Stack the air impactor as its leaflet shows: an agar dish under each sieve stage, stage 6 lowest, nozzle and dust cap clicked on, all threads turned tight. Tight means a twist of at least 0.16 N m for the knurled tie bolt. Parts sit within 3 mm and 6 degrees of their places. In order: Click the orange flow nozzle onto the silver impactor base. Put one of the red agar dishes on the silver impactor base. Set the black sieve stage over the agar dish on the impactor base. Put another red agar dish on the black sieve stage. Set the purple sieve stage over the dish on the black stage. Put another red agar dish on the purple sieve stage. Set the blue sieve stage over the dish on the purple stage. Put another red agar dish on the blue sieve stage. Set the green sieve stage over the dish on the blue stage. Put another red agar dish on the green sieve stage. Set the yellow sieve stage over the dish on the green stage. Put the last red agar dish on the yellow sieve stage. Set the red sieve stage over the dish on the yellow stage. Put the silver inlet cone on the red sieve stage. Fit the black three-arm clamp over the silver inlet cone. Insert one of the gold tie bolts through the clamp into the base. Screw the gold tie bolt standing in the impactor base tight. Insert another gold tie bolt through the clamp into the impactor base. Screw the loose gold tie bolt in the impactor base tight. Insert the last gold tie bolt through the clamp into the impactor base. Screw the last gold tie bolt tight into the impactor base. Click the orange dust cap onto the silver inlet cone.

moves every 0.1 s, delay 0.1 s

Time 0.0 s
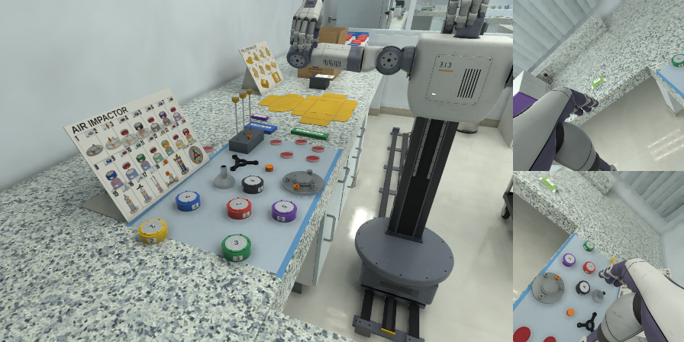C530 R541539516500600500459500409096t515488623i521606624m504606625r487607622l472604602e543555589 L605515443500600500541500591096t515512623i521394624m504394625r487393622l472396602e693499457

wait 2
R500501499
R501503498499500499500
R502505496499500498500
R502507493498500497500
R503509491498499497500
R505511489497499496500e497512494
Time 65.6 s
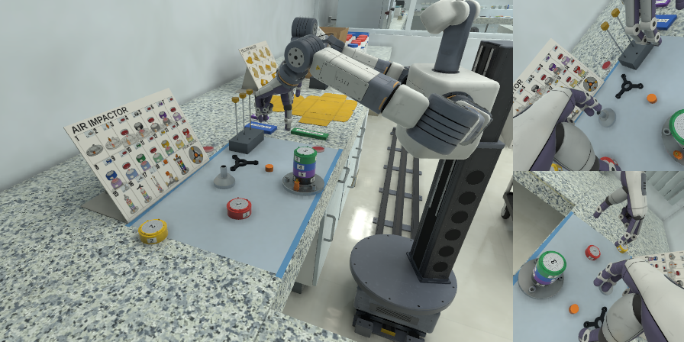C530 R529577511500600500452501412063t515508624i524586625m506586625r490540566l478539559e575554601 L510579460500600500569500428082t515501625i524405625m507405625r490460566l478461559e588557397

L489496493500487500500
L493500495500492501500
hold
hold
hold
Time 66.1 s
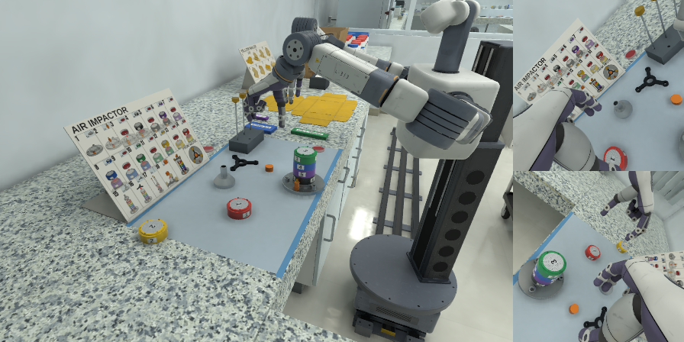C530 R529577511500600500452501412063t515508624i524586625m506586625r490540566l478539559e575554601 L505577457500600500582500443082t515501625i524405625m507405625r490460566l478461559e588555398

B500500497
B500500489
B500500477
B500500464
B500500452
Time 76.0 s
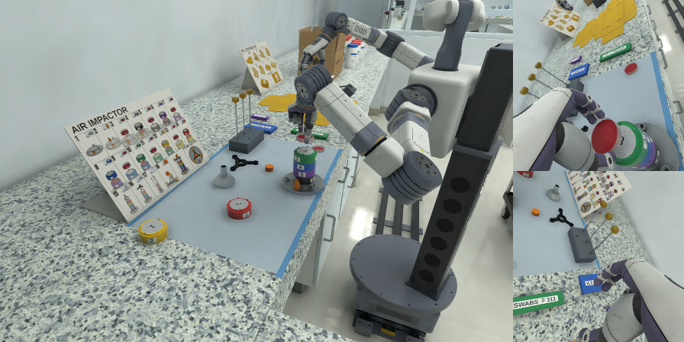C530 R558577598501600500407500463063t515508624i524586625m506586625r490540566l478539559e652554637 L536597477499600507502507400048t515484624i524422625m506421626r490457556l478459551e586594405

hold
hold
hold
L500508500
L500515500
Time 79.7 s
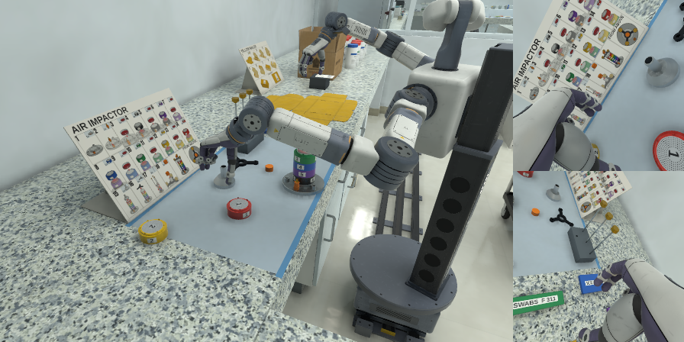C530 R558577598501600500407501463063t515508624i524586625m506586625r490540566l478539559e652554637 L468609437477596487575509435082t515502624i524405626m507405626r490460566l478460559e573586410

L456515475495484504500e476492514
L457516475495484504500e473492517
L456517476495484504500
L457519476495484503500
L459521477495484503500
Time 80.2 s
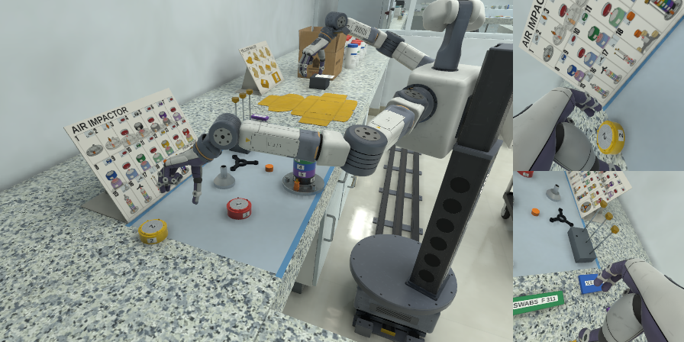C530 R558577598501600500407501463063t515508624i524586625m506586625r490540566l478539559e652554637 L445617424478594474590510458082t515502624i524405626m507405626r490460566l478460559e559582419

L464521480495485503500
L470521484494485502500
L480518490495487502500
L488515495496491502500
L494509497498495501500
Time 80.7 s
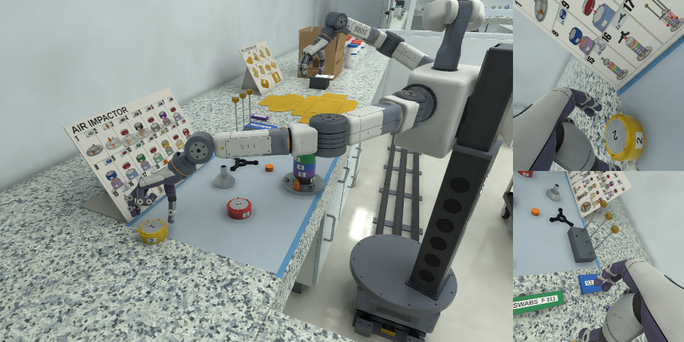C530 R558577598501600500407501463063t515508624i524586625m506586625r490540566l478539559e652554637 L430627416483591462598510482082t515502624i524405626m507405626r490460566l478460559e543580436

hold
hold
hold
L500509500
L501517499
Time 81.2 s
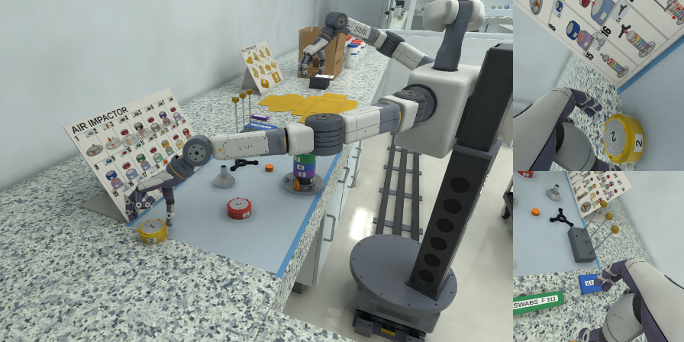C530 R558577598501600500407501463063t515508624i524586625m506586625r490540566l478539559e652554637 L429629415484590460598511484082t515502624i524405626m507405626r490460566l478460559e541580439

L500519500
L500515500
L500510501
L500507500
hold
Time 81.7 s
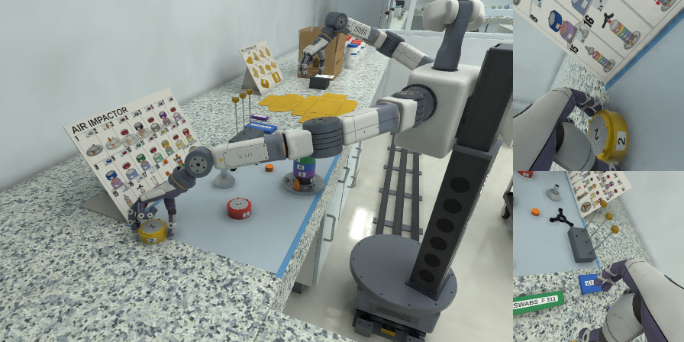C530 R558577598501600500407501463063t515508624i524586625m506586625r490540566l478539559e652554637 L429637415484590460598510484082t515502624i524405626m507405626r490460566l478460559e540583440

L500501500
hold
hold
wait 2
Lt500490500i500510500m500510500
Lt500495501i499500500m500502500
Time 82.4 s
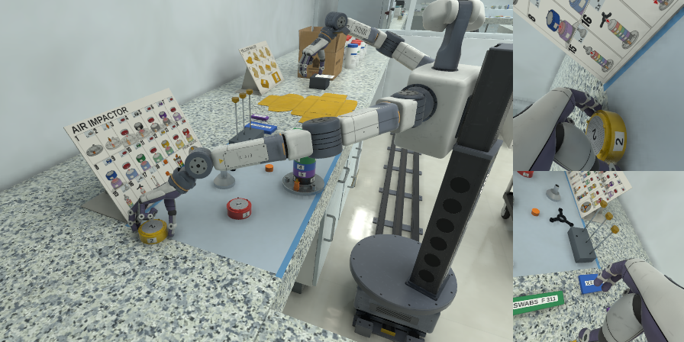C530 R558577598501600500407501463063t515508624i524586625m506586625r490540566l478539559e652554637 L429637415484590460598510484081t515501624i524405626m507406626r490460566l478460559e540583440

Lt500497500i500501500m500503500
Lt500501500i500502500
Lt500503499i500507499m500500499
Lt500496500i499500500m500503499
Lt500488500i500501500m500507499r500500497l501500498
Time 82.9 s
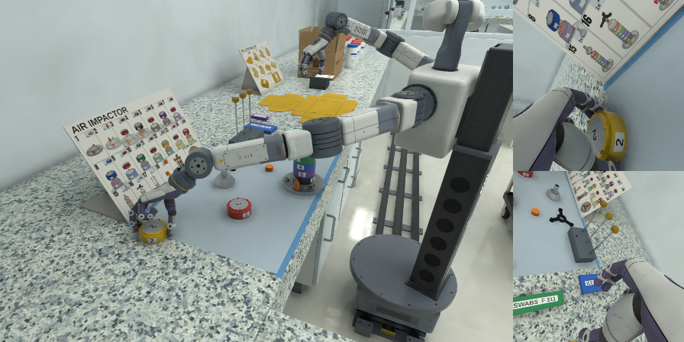C530 R558577598501600500407501463063t515508624i524586625m506586625r490540566l478539559e652554637 L429637415484590460598510484072t515498624i524413625m506410625r490460566l478460559e540583440

Lt501481500i500504501m500509500
L500496500r500500497l501500497
L501488501t500483499i499507500m500512499r500500497
L506479504500504500500l500500498
L516473509500510500500r500500497l500500498
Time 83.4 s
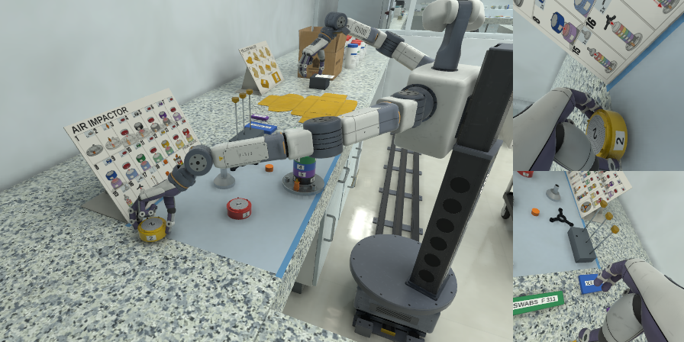C530 R558577598501600500407501463063t515508624i524586625m506586625r490540566l478539559e652554637 L429634416484590460598510484067t515494625i524412626m506412626r490460562l479460556e541582439

L526471513500514500500r500500497l500499498
L535471519500517500500
L540473523500518500500r500499497l500499498e542507464
L542476524500518500500e540511469
L543479525501519500500e536513475
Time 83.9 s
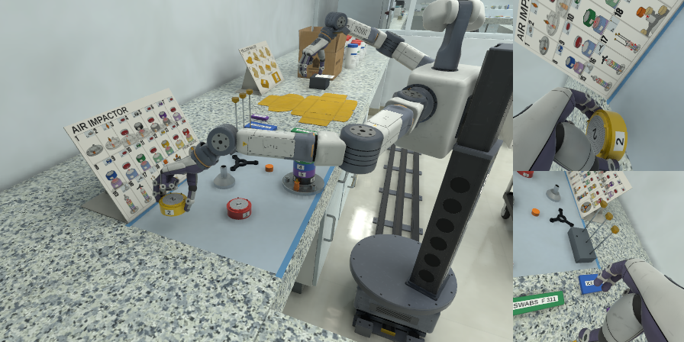C530 R558577598501600500407501463063t515508624i524586625m506586625r490540566l478539559e652555637 L445620424473590465590511458067t515494625i523412626m506412625r490459558l479459553e558582420

L544481526501519499500r499499499l500499498
L545482526501519499500
L544482526501518499500
L544483526501518499500r500498499
L545484526500519499500
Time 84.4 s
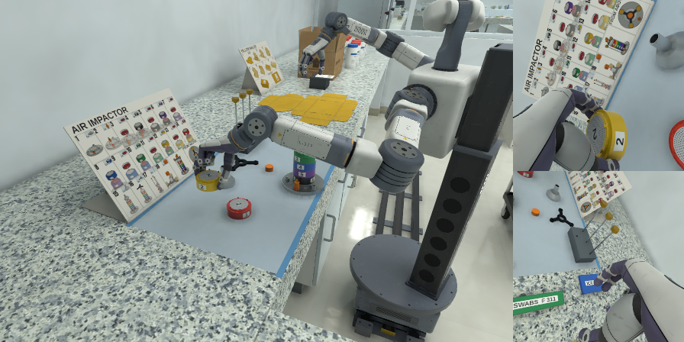C530 R558577598501600500407501463063t515508624i524586625m506586625r490540566l478539559e652555637 L468610437463590476571511431067t515494625i523412626m506412625r490458556l478458551e576587408

L545486526500519499500e523512493
L545486526501519499500
L545487527501519499500
L545488526501519499500
L545488527501519499500
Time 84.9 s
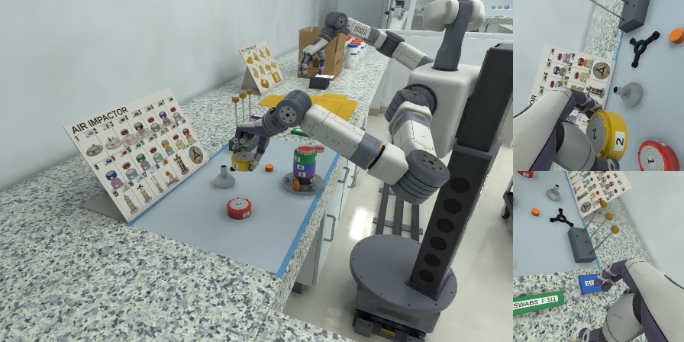C530 R558577598501600500407501463063t515508624i524586625m506586625r490540566l478539559e652554637 L492603451457590489544510411067t515494625i523412626m506412625r490457556l478458551e588592404

L546489527500519499500e512509499
L546490527500519499500e510511500
L545491526501519499500
L545492527501519499500
L545494527500519499500
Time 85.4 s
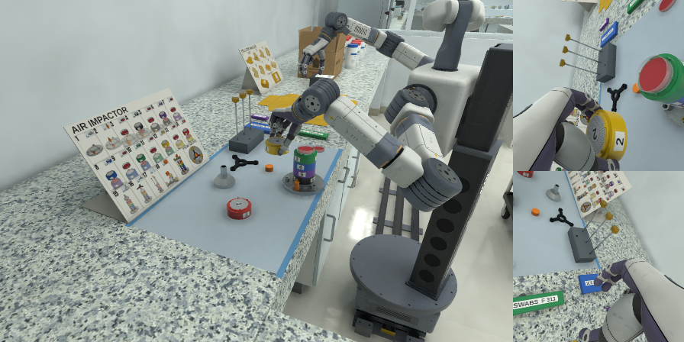C530 R558577598501600500407501463063t515508624i524586625m506586625r490540566l478539559e652554637 L516597464456590504512510401067t515494625i523412626m506412625r490457556l478458551e596597403

L543497525500519499500
L538501522501519499500e503509502
L529505517501517499500e502510502
L519509511500514499500e500507502
L510509506500509499500
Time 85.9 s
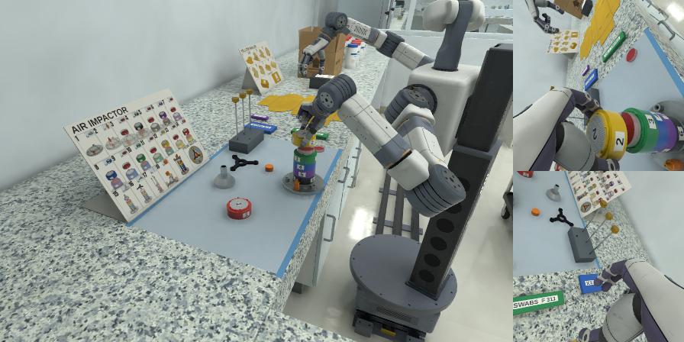C530 R558577598501600500407501463063t515508624i524586625m506586625r490540566l478539559e652554637 L535598475459590517481510402067t515494625i523412626m506412625r490457556l478458551e600601403

hold
hold
hold
L500507501
L500513502
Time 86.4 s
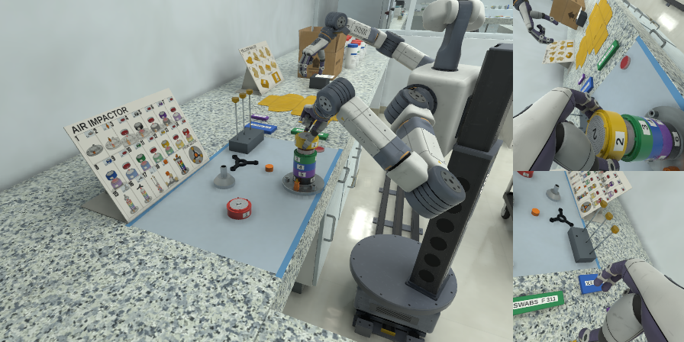C530 R558577598501600500407501463063t515508624i524586625m506586625r490540566l478539559e652554637 L537600476461590519476510404067t515494625i523412626m506412625r490457556l478458551e600602404

L500514501
L501511500
L501508500
L500505500
L500503500
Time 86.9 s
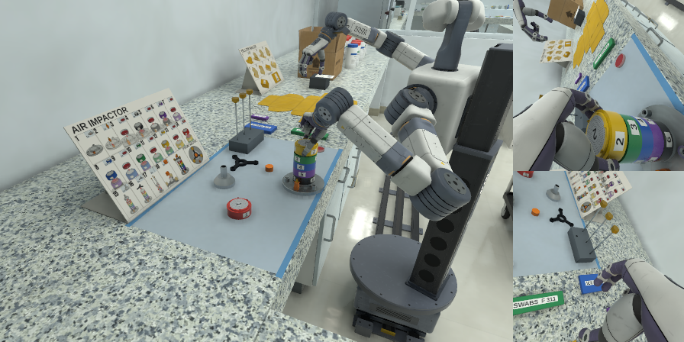C530 R558577598501600500407501463063t515508624i524586625m506586625r490540566l478539559e652554637 L537606477461590519476510404067t515494625i523412626m506412625r490457556l478458551e603604404

L500502500
L500501500
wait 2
Lt500491500i500503500m500505499
Lt500501500i500501500m500501500
Lt500502500i500498500m500498500
Lt500504500i500496500m500496500
Lt500505500i500493500m500493500r500501502l500501501
Lt500505500i500496500r500504504l501502505
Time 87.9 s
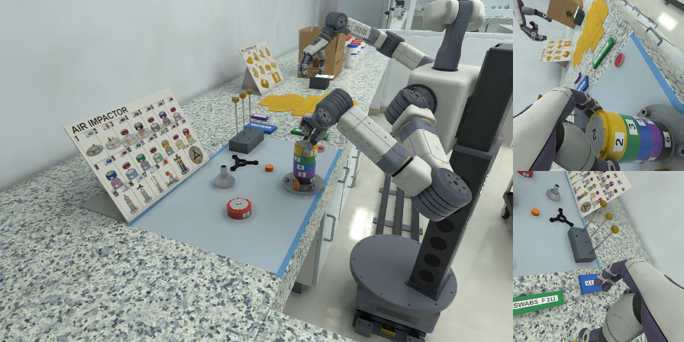C530 R558577598501600500407501463063t515508624i524586625m506586625r490540566l478539559e652554637 L537607477461590519476510403072t515497624i523410626m506410625r490457556l478458551e604604404

Lt500503500i500498500m500497500r500501505l500501504
Lr500501503l501502504
L500496500r500499504l500501504
L500487500l501501504
L498479505500499499500r500499503
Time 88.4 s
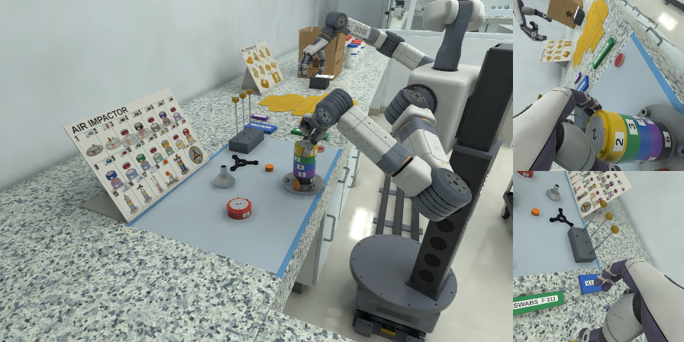C530 R558577598501600500407501463063t515508624i524586625m506586625r490540566l478539559e652554637 L537606477461590519476510404082t515502624i524406626m506405625r490459561l478461556e604604404

L493473514499498498500r500500502
L487474526499495496500l500500501e459479503
L481479538498490494500r500501501
L477486546497487493500r500501501
L475490550497486492500
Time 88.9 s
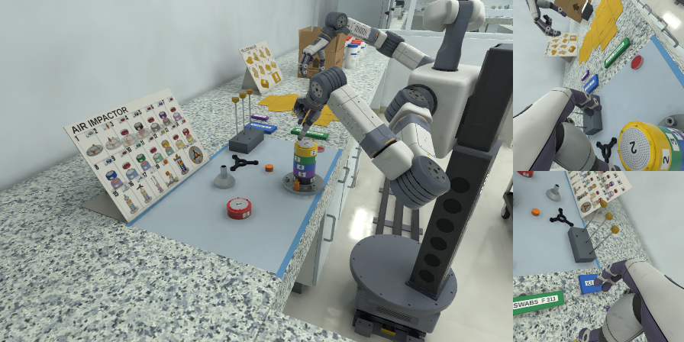C530 R558577598501600500407501463063t515508624i524586625m506586625r490540566l478539559e652554637 L533594487465593514484509402082t515502624i524406626m506405625r490459565l479461559e587594405

L475494551498487492500
L474496551499486492500
L474498550499486492500
L474499550499486492500
L475501550500486492500
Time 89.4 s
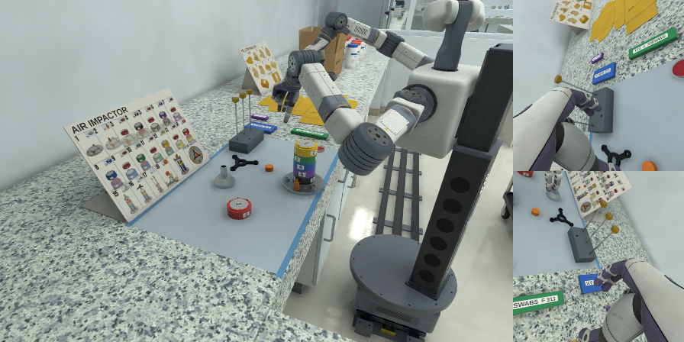C530 R558577598501600500407501463063t515508624i524586625m506586625r490540566l478539559e652554637 L520591513478598503510505401082t515502624i524406626m506405625r490460566l479461560e558580419

L475503549500486492500
L476505546501486492500e469490540
L478508540501486492500e476491535
L483509530501488493500
L488511519501491495500
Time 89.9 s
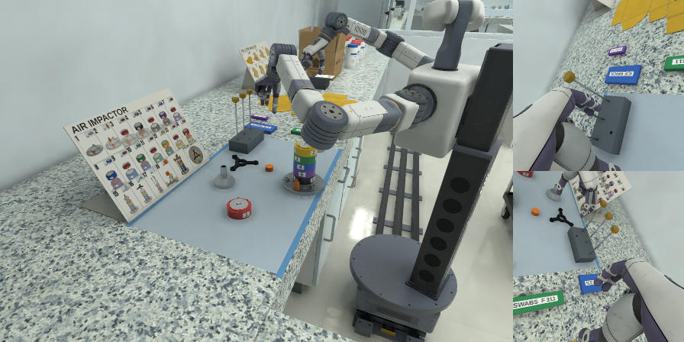C530 R558577598501600500407501463063t515508624i524586625m506586625r490540566l478539559e652554637 L509593538494600499535501406082t515502624i524406626m506405625r490460566l479461560e540575442

L493509511501494497500
L497505504501497499500
hold
L500500499
hold
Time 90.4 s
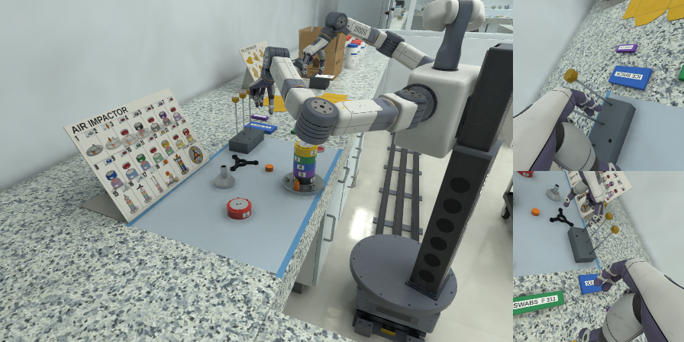C530 R558577598501600500407501463063t515508624i524586625m506586625r490540566l478539559e652554637 L506597544500600500544500410082t515502624i524406626m506405625r490460566l479461560e537575447

R500499500 L500498500
R500494500e500495500 L500494500e500493499
R500487500e500487500 L500487500e500486499
R500481500e500480500 L500481500e500480499
R500476500e500477500 L500476500e500477500
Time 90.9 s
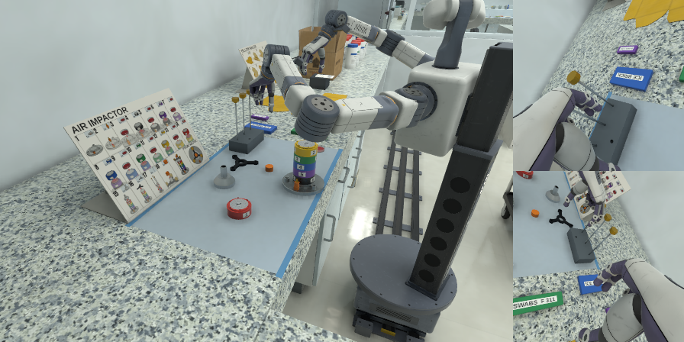C530 R558574598501600500407501463063t515508624i524586625m506586625r490540566l478539559e652552637 L506594544500600500544500410082t515502624i524406626m506405625r490460566l479461560e537572447

R500471500e500475499 L500472500e500475501
R500474500e500476499 L500474500e500477501
R500478499e500479500 L500478500e500479500
R500478500e500479500 L500478500e500479500
R500479500e500479500 L500479500e500479500
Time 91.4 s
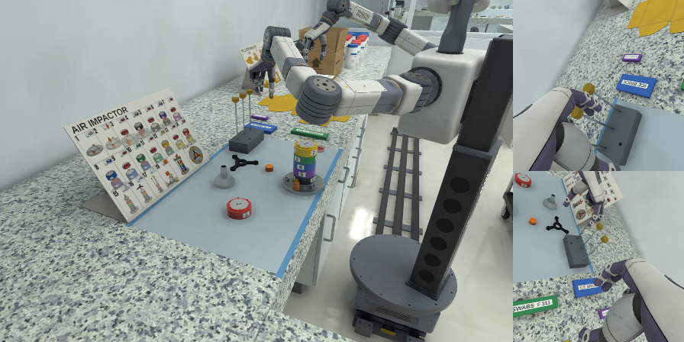C530 R558561598501600500407500463063t515508624i524586625m506586625r490540566l478539559e651539637 L506581544500600500544500410082t515502624i524406626m506405625r490460566l479461560e537560447

R500480500e501480500 L500480500e500480500
R500482500e500481501 L500482500e500481499
R500479500e500479500 L500479500e500479500
R500480500e500479500 L500480500e500479499
R500479500e500479500 L500479500e500479500
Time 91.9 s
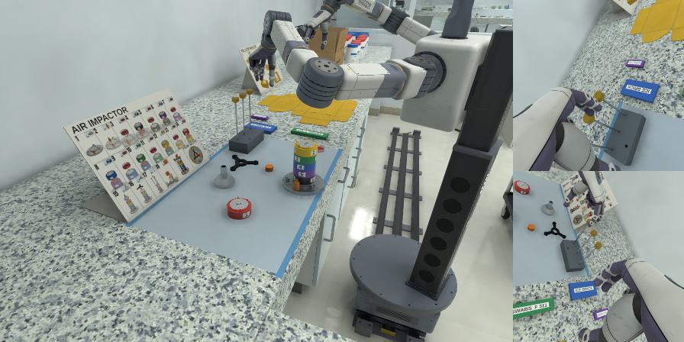C530 R558550598501600500407501463063t515508624i524586625m506586625r490540566l478539559e651528637 L506570544500600500544500410082t515502624i524406626m506405625r490460566l479461560e537549447

R500479500e500479500 L500479500e500479500
R500481500e501480501 L500480500e500479499
R500487500e501483502 L500486500e501481498
R500493500e502490502
L500499500
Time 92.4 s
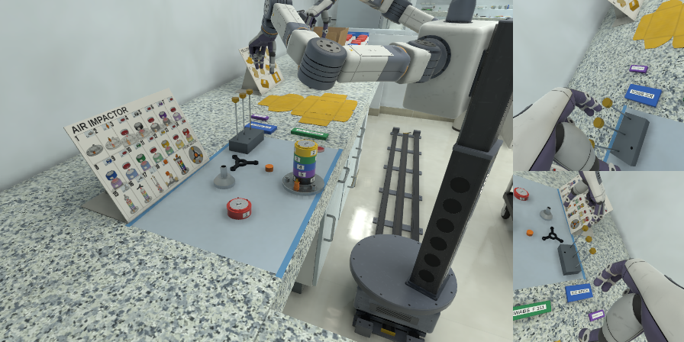C530 R558540598501600500407501463063t515508624i524586625m506586625r490540566l478539559e652518637 L506560544500600500544500410082t515502624i524406626m506405625r490460566l479461560e537538447

hold
hold
hold
hold
B500500504
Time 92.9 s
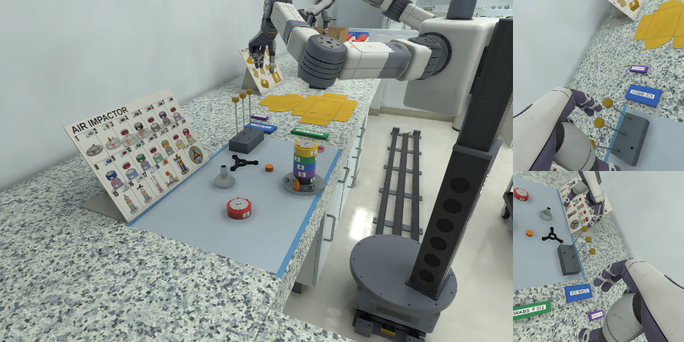C530 R558540598501600500407501463063t515508624i524586625m506586625r490540566l478539559e652517637 L506559544500600500544500410082t515502624i524406626m506405625r490460566l479461560e537537446

B500500514
B500500526
B500500539
B500500550
B500500559
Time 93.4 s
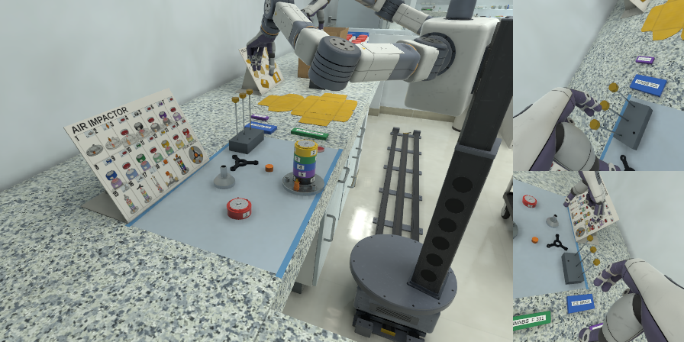C530 R551540588501600500411501455063t515508624i524586625m506586625r490540566l478539559e643517636 L504559530500600500552500414082t515502624i524406626m506405625r490460566l479461560e542537438

B500500566
B500500573
B500500575
B500500578
B500500577
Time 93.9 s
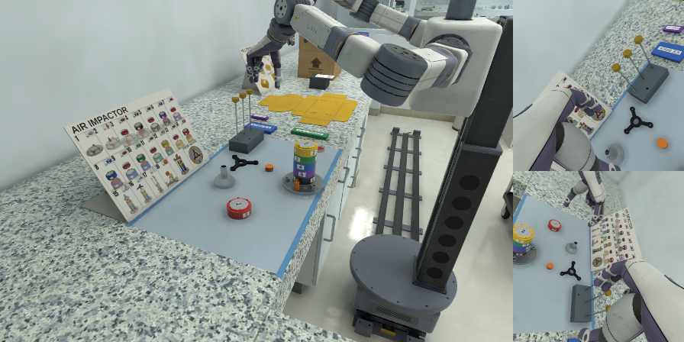C530 R535540556501600500425501433063t515508624i524586625m506586625r490540566l478539559e613517627 L505559487500600500572500431082t515502624i524406626m506405625r490460566l479461560e565537409

B500500574
B500500568
B500500561
B500500553
B500500544
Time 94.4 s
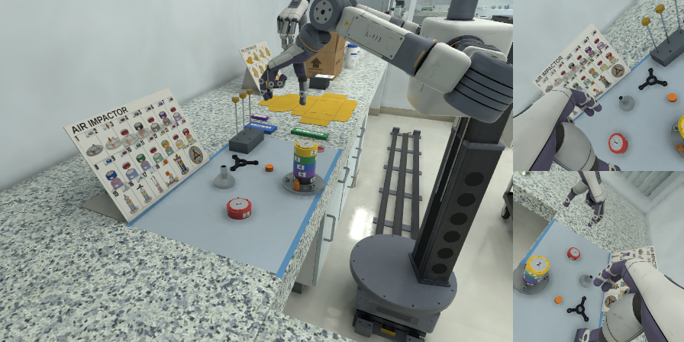C530 R529539521501600501445501416063t515508624i524586625m506586625r490540566l478539559e585517609 L517559447500600500587500452082t515502624i524406626m506405625r490460566l479461560e596537387

B500500532
B500500520
hold
hold
R500501502 B500500500
